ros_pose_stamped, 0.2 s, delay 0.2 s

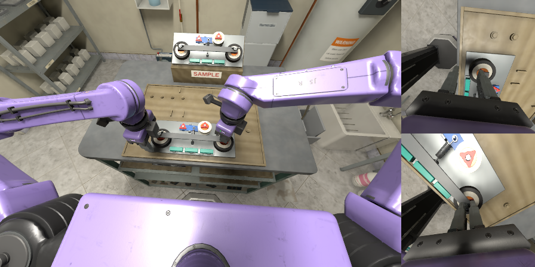R 357 -66 91, 0 -1 -100, 88 -47 0, 12. L 317 189 100, 0 -1 -100, 99 -10 0, 43. Base. Head 4 61. Camera 115 5 546, 48 3 -88, 7 -100 0
right_pose: {position: {x: 0.3572, y: -0.0661, z: 0.0915}, orientation: {x: 0.858, y: 0.513, z: -0.004, w: 0.002}}
right_gripper: {position: 0.0123}
left_pose: {position: {x: 0.3166, y: 0.1890, z: 0.0999}, orientation: {x: 0.742, y: 0.670, z: -0.003, w: 0.003}}
left_gripper: {position: 0.0427}
base: {forward: 0.0000, left: 0.0000, turn_left: 0.000}
head: {pan: 0.071, tilt: 1.066}

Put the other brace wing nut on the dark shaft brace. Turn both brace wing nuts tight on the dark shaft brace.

right_pose: {position: {x: 0.3576, y: -0.0661, z: 0.0914}, orientation: {x: 0.861, y: 0.509, z: -0.003, w: 0.003}}
right_gripper: {position: 0.0003}
left_pose: {position: {x: 0.3508, y: 0.1763, z: 0.0995}, orientation: {x: 0.662, y: 0.750, z: -0.002, w: -0.001}}
left_gripper: {position: 0.0428}
